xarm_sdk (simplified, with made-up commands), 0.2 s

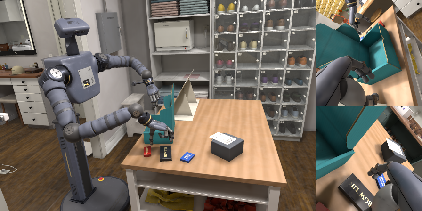R 630 -157 918, 6 1 -100, 83 55 5, 85, tips 15 -3 125, 23 97 125, 6 97 125, -10 41 66, -21 39 59. L 454 224 962, 28 0 -96, -46 88 -13, 30, tips 15 -24 124, 24 -70 125, 6 -70 125, -10 -40 66, -22 -39 60. Base. Camera 1027 -1155 1523, -35 87 -36, 94 34 -7
right.set_servo_cartesian([630.5, -156.9, 918.5, 177.1, 1.5, 123.6])
right.set_gripper_position(753)
right.move_thumb(15.2, -3.2, 124.5)
right.move_index(23.2, 97.1, 125.5)
right.move_middle(6.5, 96.6, 125.3)
right.move_ring(-10.0, 40.5, 66.3)
right.move_little(-21.4, 39.1, 59.3)
left.set_servo_cartesian([453.8, 223.9, 961.9, -172.2, 14.0, -150.3])
left.set_gripper_position(269)
left.move_thumb(14.8, -24.2, 124.3)
left.move_index(24.2, -69.5, 125.3)
left.move_middle(6.4, -69.7, 124.9)
left.move_ring(-9.8, -40.1, 65.9)
left.move_little(-21.7, -38.9, 59.7)
base.move(0.0, 0.0, 0.0)

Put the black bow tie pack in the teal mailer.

right.set_servo_cartesian([646.5, -159.3, 910.3, 179.1, 0.3, 113.6])
right.set_gripper_position(752)
right.move_thumb(15.3, -3.1, 124.6)
right.move_index(23.2, 97.3, 125.5)
right.move_middle(6.5, 97.5, 125.2)
right.move_ring(-10.1, 40.4, 65.8)
right.move_little(-20.8, 39.2, 58.7)
left.set_servo_cartesian([453.7, 223.7, 961.9, -172.2, 14.0, -150.3])
left.set_gripper_position(271)
left.move_thumb(15.0, -23.9, 124.3)
left.move_index(24.2, -69.6, 125.2)
left.move_middle(6.3, -69.7, 124.9)
left.move_ring(-9.9, -40.1, 65.8)
left.move_little(-21.5, -38.8, 59.7)
